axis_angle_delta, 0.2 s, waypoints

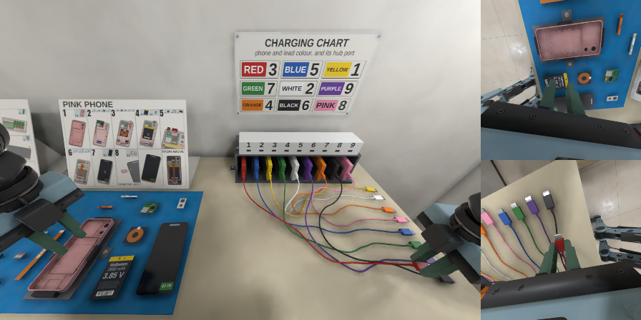R 344 -366 68, 0 -1 -100, -99 15 0, 16. L 364 320 127, 0 0 -100, 94 -34 0, 21. Base. Head 0 37. Camera 217 0 426, 80 0 -61, 0 -100 0

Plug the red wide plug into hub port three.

right position: 2.5 2.0 1.7; rotation: 0.00 0.01 1.00 9.1; gripper: 0.0
left position: 0.0 0.0 0.0
base: 0.0 0.0 0.0
